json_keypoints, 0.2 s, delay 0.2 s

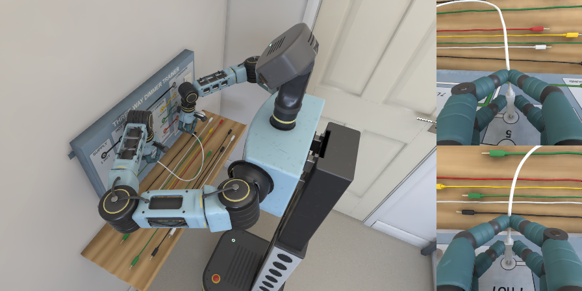R 477 -208 156, 7 -4 -100, -1 100 -4, 0, tips 19 -5 130, 19 6 131, -19 10 131, -19 -12 131. L 483 53 230, 7 -14 -99, 4 99 -14, 0, tips 19 4 131, 19 -6 131, -19 -10 131, -19 13 131. Base. Camera 2 545 1016, 26 -62 -74, -90 -43 5
{"right": {"points": [469.2, -204.2, 275.7, 477.5, -218.4, 156.5, 477.3, -198.4, 155.7], "thumb": [18.7, -5.2, 130.3], "index": [18.6, 6.0, 130.7], "middle": [-18.6, 10.4, 131.2], "ring": [-18.6, -12.0, 131.3]}, "left": {"points": [475.1, 69.3, 348.7, 483.5, 62.5, 228.8, 482.6, 42.7, 231.5], "thumb": [18.6, 4.1, 130.9], "index": [18.6, -6.4, 131.4], "middle": [-18.6, -9.5, 131.4], "ring": [-18.6, 13.0, 131.4]}, "base": [0.0, 0.0, 0.000]}

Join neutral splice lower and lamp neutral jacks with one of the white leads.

{"right": {"points": [475.7, -204.0, 275.1, 484.3, -218.3, 155.8, 484.0, -198.0, 155.1], "thumb": [18.6, 9.6, 122.4], "index": [18.6, -17.1, 116.9], "middle": [-18.6, -15.6, 117.1], "ring": [-18.6, 14.2, 117.1]}, "left": {"points": [480.9, 69.1, 348.2, 489.4, 62.2, 228.3, 488.5, 42.4, 231.0], "thumb": [18.6, -13.5, 121.4], "index": [18.6, 20.7, 115.4], "middle": [-18.6, 15.7, 116.6], "ring": [-18.6, -12.3, 117.5]}, "base": [-0.1, 0.2, 0.000]}
